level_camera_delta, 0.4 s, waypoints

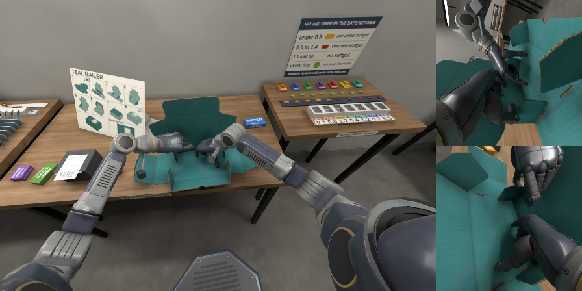R -51 609 420, 2 100 -1, -86 2 51, 68, tips 16 -9 123, 15 104 124, 6 43 75, -10 40 66, -21 39 60. L -156 547 440, 16 81 57, -98 21 -2, 27, tips 17 -18 106, 16 -77 107, 6 -43 75, -10 -40 66, -22 -39 59. Base. Head -9 50. Camera 623, 0 77 64, 100 0 0

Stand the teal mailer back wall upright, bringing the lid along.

R507437496498497499501t500498499i501500501m500500500r500500500l500500500 L499510503499500499503t502503500i499500500m500500500r500500500l500500500 B500500500
